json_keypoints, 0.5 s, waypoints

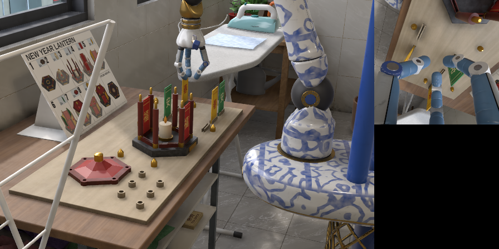R 424 -209 195, -2 0 -100, 98 -19 -1, 24, tips 0 -20 146, 17 10 147, -17 10 147. Base. Camera 187 1442 671, 14 -92 -36, -99 -16 3
{"arm": {"points": [425.7, -209.4, 314.8, 402.3, -205.1, 195.2, 445.4, -213.6, 194.5], "thumb": [0.0, -20.1, 146.2], "index": [17.2, 10.1, 146.6], "middle": [-17.0, 10.0, 146.5]}, "base": [0.0, 0.0, 0.000]}

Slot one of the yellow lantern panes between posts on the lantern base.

{"arm": {"points": [354.8, -294.6, 272.4, 333.4, -290.3, 152.4, 376.1, -298.7, 152.4], "index": [17.1, 10.0, 146.6], "middle": [-16.3, 9.5, 146.5]}}
